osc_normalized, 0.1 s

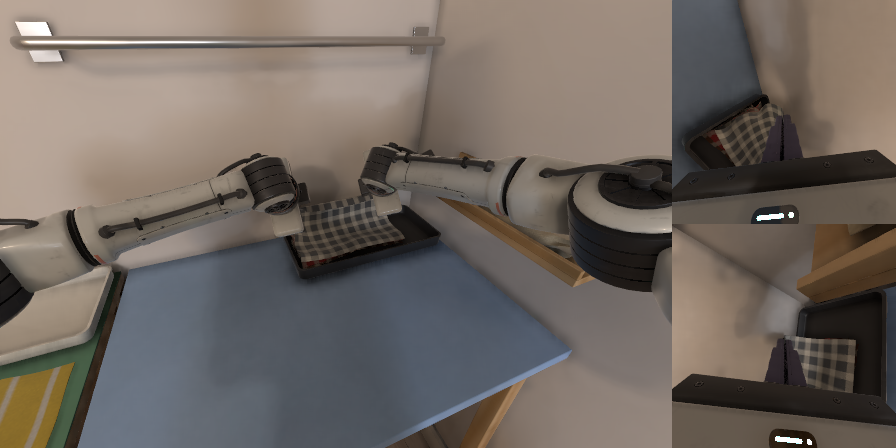R 816 -107 104, 82 -13 -56, -57 -23 -79, 3. L 734 94 105, 80 0 -59, 58 23 78, 2. Base. Head 0 32. Camera 159 0 426, 85 0 -53, 0 -100 0

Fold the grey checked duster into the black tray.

[0.013, 0.003, -0.013, 0.000, 0.007, 0.000, 0.98, 0.011, 0.006, -0.014, 0.000, 0.004, 0.000, 1.00, 0.000, 0.000, 0.000, 0.000, 0.000]
